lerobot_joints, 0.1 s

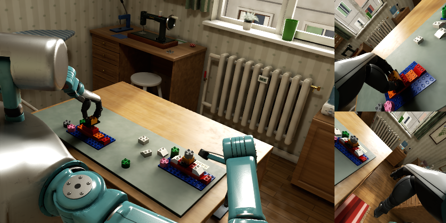R joints 116 87 -92 119 -103 70 -146, 480 -403 163, 0 0 -100, 100 0 0, 96, tips 15 -12 123, 21 106 124, 4 106 125. L joints 85 60 -70 120 55 -80 59, 531 254 102, 0 0 -100, -100 -1 0, 26, tips 15 -26 124, 21 -67 125, 4 -68 125. Torso joints 234. Camera -209 -617 750, 73 50 -47, 61 -79 9
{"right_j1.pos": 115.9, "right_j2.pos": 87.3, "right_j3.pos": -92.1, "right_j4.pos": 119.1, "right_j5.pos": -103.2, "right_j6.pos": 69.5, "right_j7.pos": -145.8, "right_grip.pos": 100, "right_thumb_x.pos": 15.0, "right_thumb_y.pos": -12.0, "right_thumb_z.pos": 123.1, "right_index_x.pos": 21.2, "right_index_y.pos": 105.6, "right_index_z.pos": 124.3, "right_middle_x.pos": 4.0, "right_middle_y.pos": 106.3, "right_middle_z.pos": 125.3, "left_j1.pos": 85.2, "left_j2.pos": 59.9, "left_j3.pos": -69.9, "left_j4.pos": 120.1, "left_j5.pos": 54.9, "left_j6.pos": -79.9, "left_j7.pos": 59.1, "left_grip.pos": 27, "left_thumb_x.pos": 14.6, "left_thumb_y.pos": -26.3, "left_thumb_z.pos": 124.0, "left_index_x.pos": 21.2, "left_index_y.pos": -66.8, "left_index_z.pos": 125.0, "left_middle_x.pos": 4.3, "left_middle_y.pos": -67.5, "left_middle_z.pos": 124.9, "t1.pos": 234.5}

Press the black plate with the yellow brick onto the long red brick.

{"right_j1.pos": 115.8, "right_j2.pos": 87.3, "right_j3.pos": -92.1, "right_j4.pos": 119.1, "right_j5.pos": -103.2, "right_j6.pos": 69.5, "right_j7.pos": -145.8, "right_grip.pos": 100, "right_thumb_x.pos": 15.0, "right_thumb_y.pos": -12.0, "right_thumb_z.pos": 123.1, "right_index_x.pos": 21.2, "right_index_y.pos": 105.6, "right_index_z.pos": 124.3, "right_middle_x.pos": 4.0, "right_middle_y.pos": 106.3, "right_middle_z.pos": 125.3, "left_j1.pos": 83.7, "left_j2.pos": 60.6, "left_j3.pos": -70.3, "left_j4.pos": 120.0, "left_j5.pos": 53.2, "left_j6.pos": -79.0, "left_j7.pos": 60.0, "left_grip.pos": 11, "left_thumb_x.pos": 17.6, "left_thumb_y.pos": -51.4, "left_thumb_z.pos": 116.0, "left_index_x.pos": 20.5, "left_index_y.pos": -50.2, "left_index_z.pos": 119.6, "left_middle_x.pos": 4.8, "left_middle_y.pos": -60.0, "left_middle_z.pos": 122.4, "t1.pos": 234.5}
